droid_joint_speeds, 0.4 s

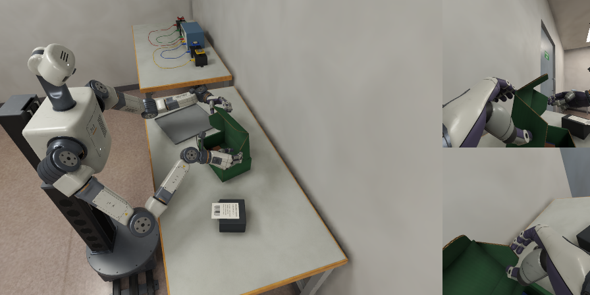R joints 39 16 -44 99 -10 -60 125, 695 -31 989, 66 65 -37, 70 -71 -1, 30, tips 15 24 124, 24 70 126, 7 69 126, -10 40 66, -22 39 60. L joints 36 33 -9 67 123 -65 -42, 653 240 1016, 11 -91 -40, -69 22 -69, 76, tips 15 -1 124, 21 -92 125, 4 -92 126, -13 -93 121, -27 -94 108. Torso joints 683. Base. Camera 538 -845 1807, 8 72 -69, 99 -11 0

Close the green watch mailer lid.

[0.04, -0.13, -0.08, -0.03, -0.10, -0.10, 0.05, 0.69, 0.000, 0.000, 0.000, 0.000, 0.000, 0.000, 0.000, 0.000, 0.000, 0.000, 0.000, 0.000, 0.000, 0.000, 0.000, 0.06, -0.07, -0.06, -0.03, -0.05, 0.06, 0.01, 0.21, 0.000, 0.000, 0.000, -0.001, -0.001, 0.002, 0.000, 0.000, 0.000, 0.000, 0.000, 0.000, 0.000, 0.000, 0.000, -0.002, 0.000, 0.000, 0.000]
